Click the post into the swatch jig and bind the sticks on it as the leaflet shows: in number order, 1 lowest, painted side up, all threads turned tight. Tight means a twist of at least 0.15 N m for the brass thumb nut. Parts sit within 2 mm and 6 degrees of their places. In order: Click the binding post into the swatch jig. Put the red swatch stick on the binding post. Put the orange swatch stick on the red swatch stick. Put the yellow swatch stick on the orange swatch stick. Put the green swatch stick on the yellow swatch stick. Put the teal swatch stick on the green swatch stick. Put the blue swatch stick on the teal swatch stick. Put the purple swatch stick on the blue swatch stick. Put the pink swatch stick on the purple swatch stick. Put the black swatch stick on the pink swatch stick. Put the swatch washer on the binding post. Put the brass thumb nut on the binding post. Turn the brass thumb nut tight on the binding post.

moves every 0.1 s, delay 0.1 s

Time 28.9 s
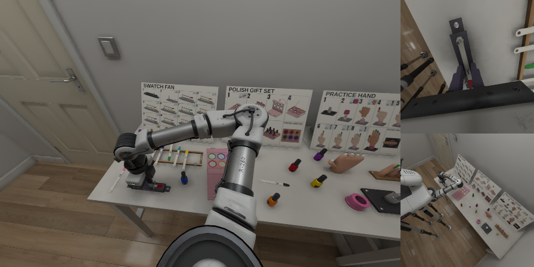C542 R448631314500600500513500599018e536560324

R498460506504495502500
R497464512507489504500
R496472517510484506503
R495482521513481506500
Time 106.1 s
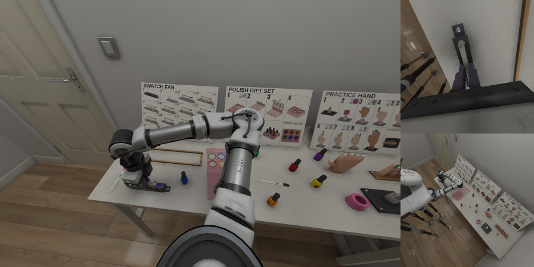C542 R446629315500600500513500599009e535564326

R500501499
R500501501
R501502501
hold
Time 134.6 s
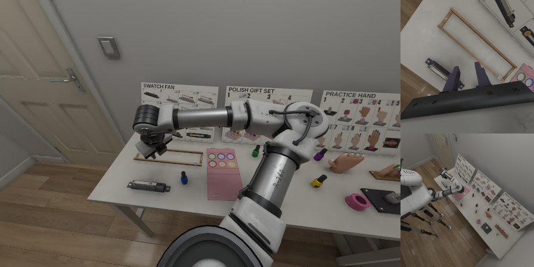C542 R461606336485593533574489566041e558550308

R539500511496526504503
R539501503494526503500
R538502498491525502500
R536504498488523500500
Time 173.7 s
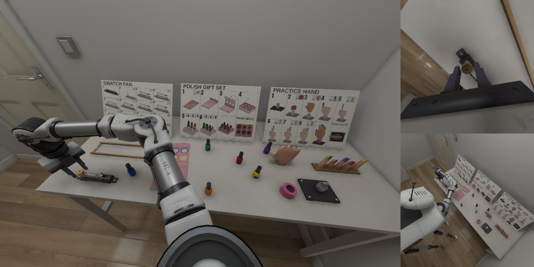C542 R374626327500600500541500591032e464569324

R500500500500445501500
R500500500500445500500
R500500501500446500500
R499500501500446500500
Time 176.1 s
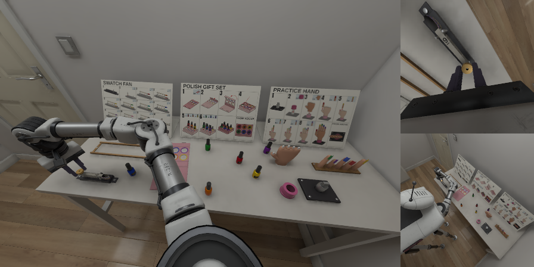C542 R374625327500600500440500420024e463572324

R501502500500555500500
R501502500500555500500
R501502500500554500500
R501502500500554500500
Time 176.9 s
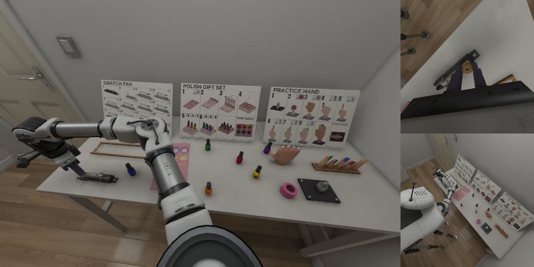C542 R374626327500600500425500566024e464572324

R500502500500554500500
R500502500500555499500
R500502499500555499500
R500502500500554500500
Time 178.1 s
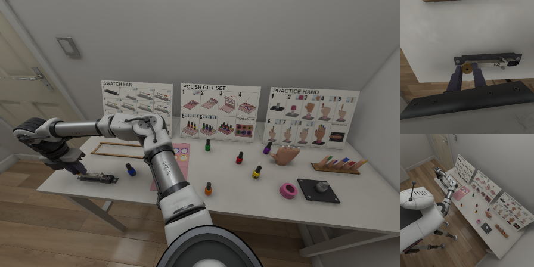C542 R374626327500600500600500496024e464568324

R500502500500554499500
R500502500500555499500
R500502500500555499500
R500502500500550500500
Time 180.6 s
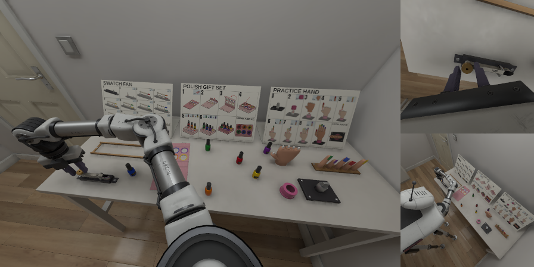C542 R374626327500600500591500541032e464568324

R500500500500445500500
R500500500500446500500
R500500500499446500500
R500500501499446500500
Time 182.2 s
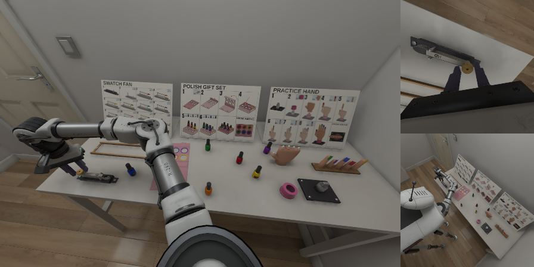C542 R374626327500600500416500446032e464572324

R500500500500446500500
R500500500500458500468
R500500500500479500500
hold
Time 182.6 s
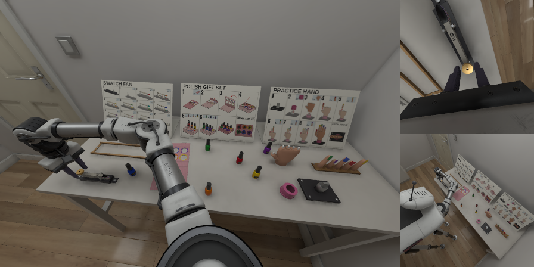C542 R374626327500600500475500403032e464573324

hold
hold
hold
R500501500500513500500
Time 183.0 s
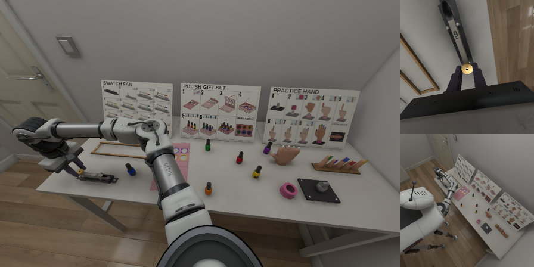C542 R374626327500600500480500402024e463573324

R500502500500534500500
R500502501500549500500e499502500
R501502501500554500500
R501502500500555500500
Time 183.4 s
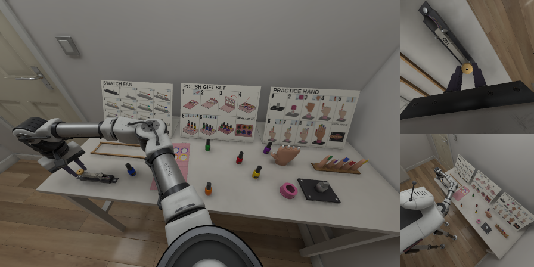C542 R374626327500600500440500420024e463572324

R501502500500555500500
R501502500500555499500
R501502500500554499500
R501502500500554500500
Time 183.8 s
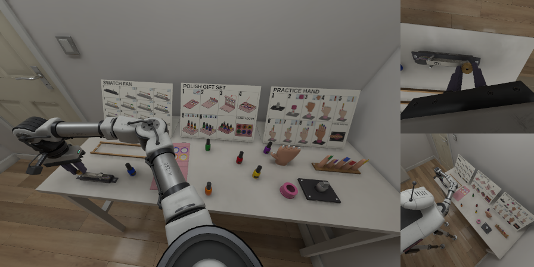C542 R374626327500600500401500490024e464571324

R501502500500555500500
R501502500500555500500e501502501
R501502500500555499500
R500502499500555499500
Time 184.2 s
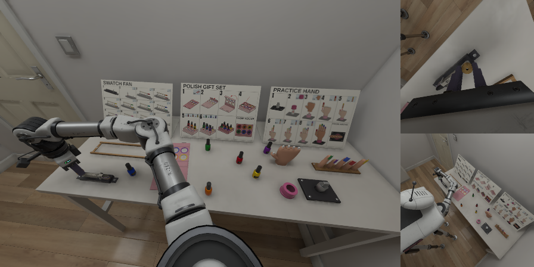C542 R374626327499600500424499565024e464571324

R500502499500555500500
R500502499500554500500
R500502500500554500500
R500502500500555499500
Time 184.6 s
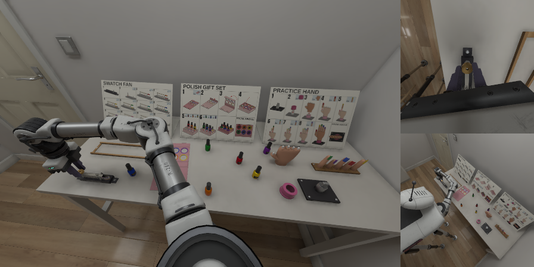C542 R374626327500600500497500600024e464571324

R500502500500555500500
R500502499500554500500
R500502500500554500500
R500502500500555499500
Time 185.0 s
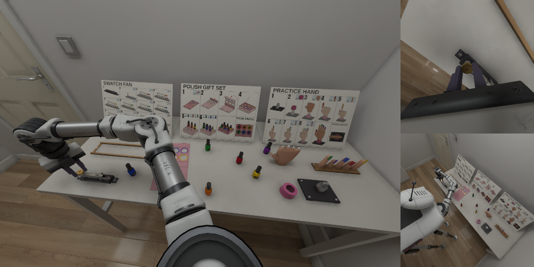C542 R374626327499600500571500570024e464569324

R500502500500555499500
R500502500500555499500e499500499
R500502500500555500500
R500502500500554500500
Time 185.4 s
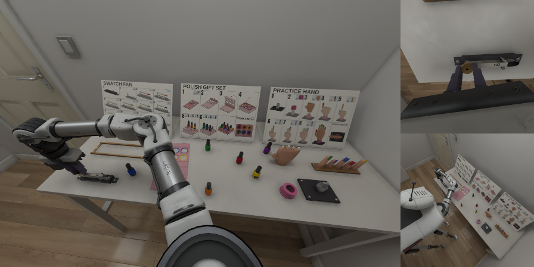C542 R374626327500600500600500496024e464567324

R500502500500554499500
R500502500500555499500
R500502501500555500500
R500502501500542500500
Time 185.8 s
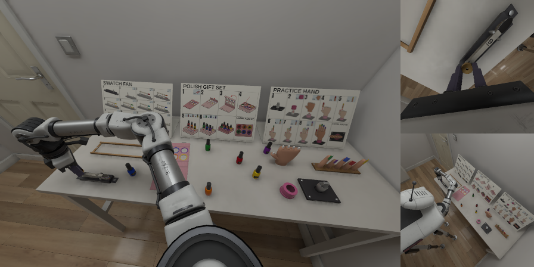C542 R374626327500600500565500424024e463565323

R500502500500520500500
hold
hold
R500502500499500500510
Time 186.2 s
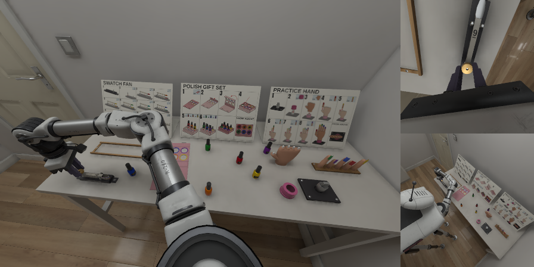C542 R374626327500600500531501405024e464564323

R500502500499500500508
hold
hold
R500500500500496500500
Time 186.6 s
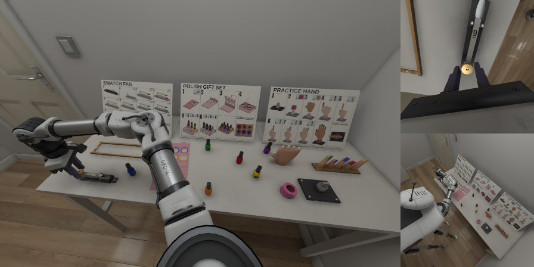C542 R374626327500600500531500405034e464565323

R500499500500477500500
R500499500500457500500
R500499500500448500500
R500499499500446500500
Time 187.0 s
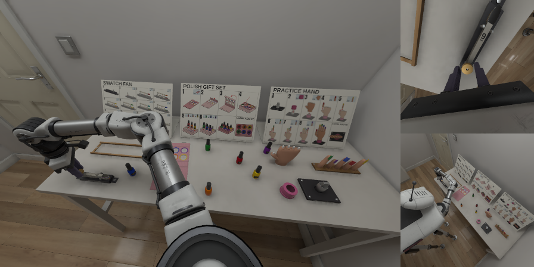C542 R374626327500600500561500421032e464565323

R500500499500445500500
R500500500500445500500
R500500500500446500500
R501500500500446501500
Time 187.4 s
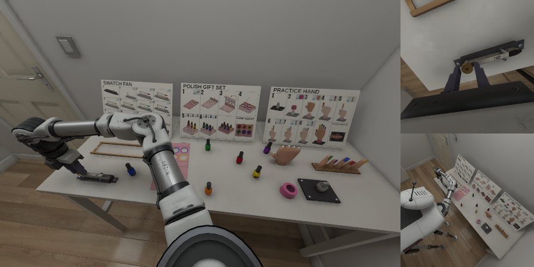C542 R374626327500600500600500491032e463567323

R501500500500446501500
R501500500500446500500
R500500500500446500500
R500500500500446500500
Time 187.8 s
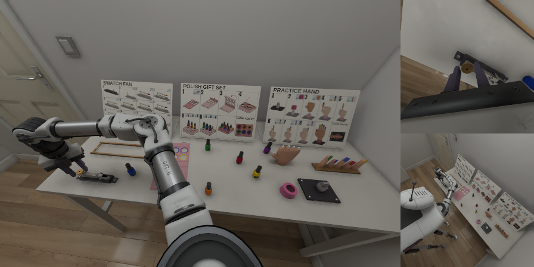C542 R374626327500600500575500567032e464568324

R500500501500446500500
R500500500500445500500
R500500500500445500500
R500500501500446500500
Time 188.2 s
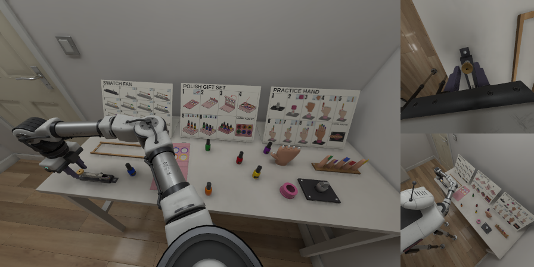C542 R374626327500600500502500600032e464570324

R500500501500446500500
R500500500499446500500
R500500500499446500500
R500501501500446500500
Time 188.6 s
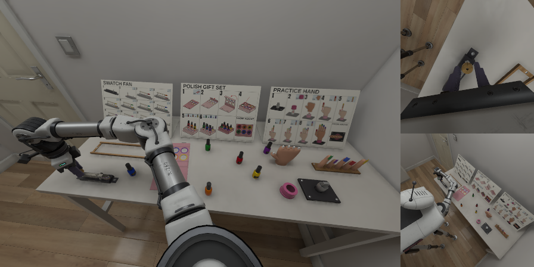C542 R374626327500600500428500569032e464571324

R500501500500446500500
R500500500500446500500
R499500500500445500500
R499500500500445500500
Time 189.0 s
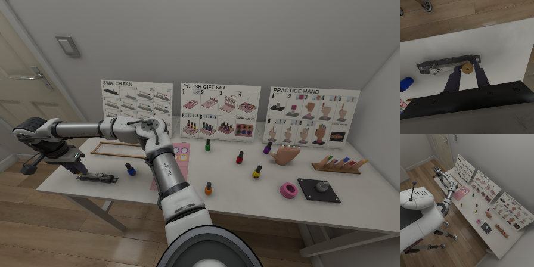C542 R374626327500600500400500495032e464571324

R499500500499446500500
R500500500500446500500
R500500500500446500500
R500500500500450500468
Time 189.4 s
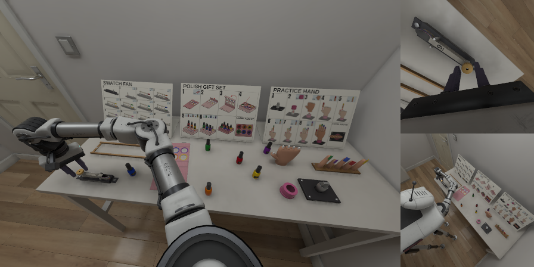C542 R374626327500600500436500423032e463572324

R500500500500468500500
hold
hold
hold
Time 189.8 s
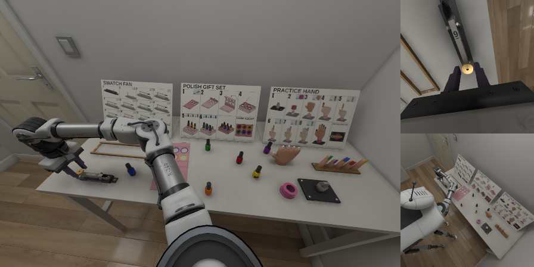C542 R374626327500600500480500402029e463572324

hold
R500500500500504500500
R500501500500523500500
R500502500500543500500e499503500
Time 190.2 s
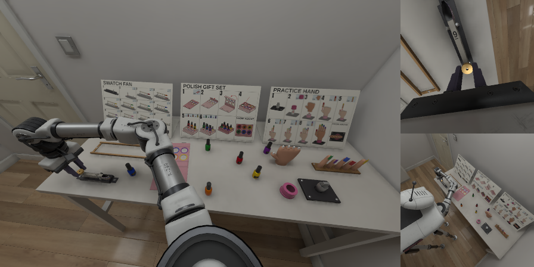C542 R374626327500600500477500403024e463572324

R500502500500552500500
R500502501500554500500
R501502500500554500500
R501502500500555500500
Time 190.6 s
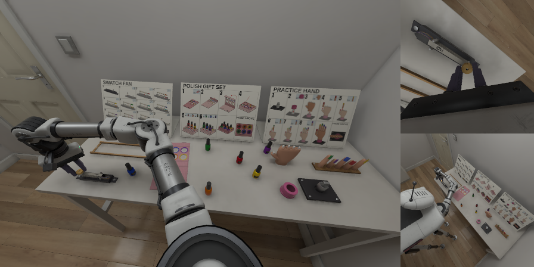C542 R374626327500600500419500442024e463572324

R501502500500555500500
R501502500500554500500
R501502500500554500500
R501502500500554499500e499501500
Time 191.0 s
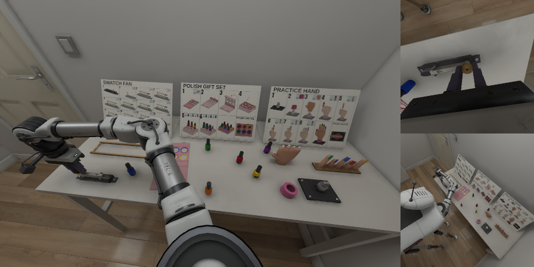C542 R374626327500600500402500520024e464571324

R500502500500555499500
R500502500500555499500
R501502500500554500500
R501502500501554500500
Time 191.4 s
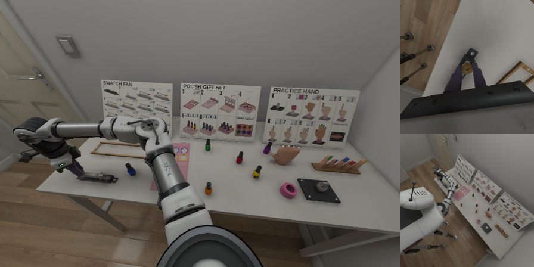C542 R374626327500600500448500586024e464571324

R500502499501554499500
R500502500500554499500
R500502500500554500500
R500502500500555500500e499500500
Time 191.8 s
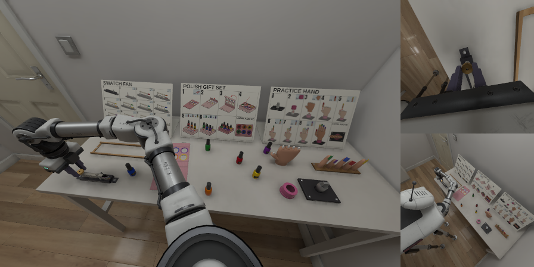C542 R374626327500600500527500596024e464570324

R500502500500555499500
R500502500500554499500
R500502500500554500500
R500502500500555500500
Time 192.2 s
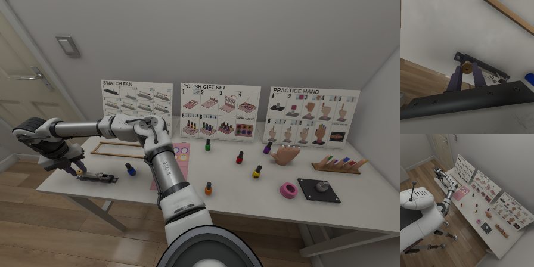C542 R374626327500600500589500545024e464569324

R500502500500555499500
R500502500500554499500
R500502500500554500500e499499500
R500502500500554500500
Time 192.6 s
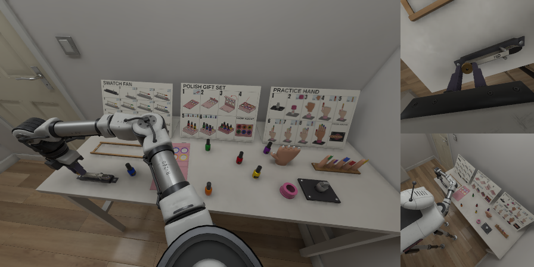C542 R374626327500600500594500465024e464567323

R500502500499554500500
R500502500499551500500
R500502500500532499500
R500502500500511499500
